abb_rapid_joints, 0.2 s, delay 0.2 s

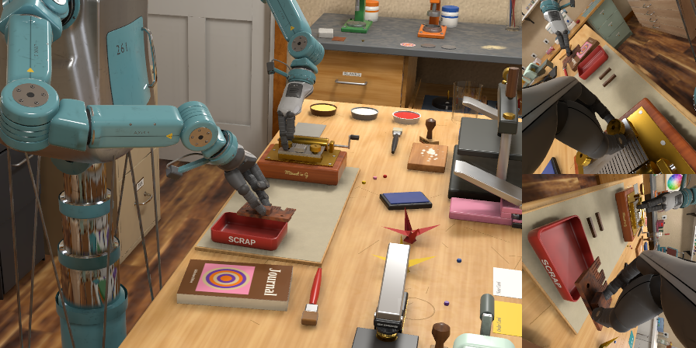R joints 37 61 -50 104 80 -40 -74, 490 -262 106, 57 -6 -82, 2 100 -6, 8, tips 16 30 124, 16 62 126, 7 45 63. L joints 95 38 -124 90 -46 34 110, 446 139 92, 0 0 -100, -1 100 0, 11, tips 16 -29 124, 15 -65 125, 7 -45 69. Torso joints 426. Base. Camera 843 -1717 755, -22 90 -36, 97 25 2
T_ROB_R: MoveAbsJ [37.4,60.7,-50.4,103.8,80.1,-40.2,-74.4], vmax, fine, tool0;
T_ROB_R: g_MoveTo 8.1;
T_ROB_R: Set_thumb [16.0,30.2,124.2];
T_ROB_R: Set_index [16.0,61.6,125.6];
T_ROB_R: Set_middle [6.6,45.0,63.1];
T_ROB_L: MoveAbsJ [94.7,37.9,-124.0,89.8,-45.8,34.2,110.5], vmax, fine, tool0;
T_ROB_L: g_MoveTo 10.8;
T_ROB_L: Set_thumb [16.1,-29.2,124.3];
T_ROB_L: Set_index [15.0,-64.9,125.3];
T_ROB_L: Set_middle [6.9,-44.9,69.3];
Set_torso [426.0];
Set_base [0.0,0.0,0.0];

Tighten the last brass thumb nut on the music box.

T_ROB_R: MoveAbsJ [37.4,60.7,-50.4,103.9,80.0,-40.2,-74.3], vmax, fine, tool0;
T_ROB_R: g_MoveTo 0.0;
T_ROB_R: Set_thumb [17.5,45.3,120.0];
T_ROB_R: Set_index [18.4,46.1,120.4];
T_ROB_R: Set_middle [6.6,45.0,63.0];
T_ROB_L: g_MoveTo 0.0;
T_ROB_L: Set_thumb [10.4,-42.1,121.4];
T_ROB_L: Set_index [20.0,-52.8,122.6];
T_ROB_L: Set_middle [6.8,-45.0,68.6];
Set_base [-0.1,0.1,0.0];
